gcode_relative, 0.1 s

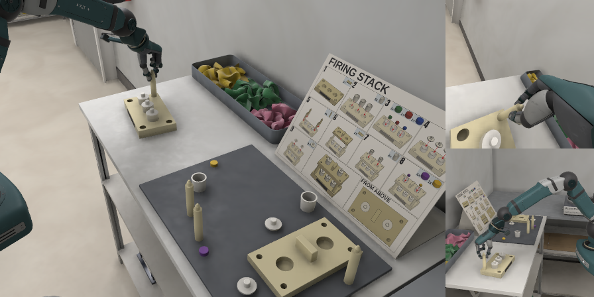R 686 108 100, 0 0 -100, 99 14 0, 5, tips 16 32 124, 16 60 126, 6 45 62. Base. Camera -92 -845 688, 62 52 -59, 65 -76 0

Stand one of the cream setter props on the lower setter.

G91 G1 X0.1 Y0.1 Z-1.8 A0.0 B0.0 C0.0 S0.0
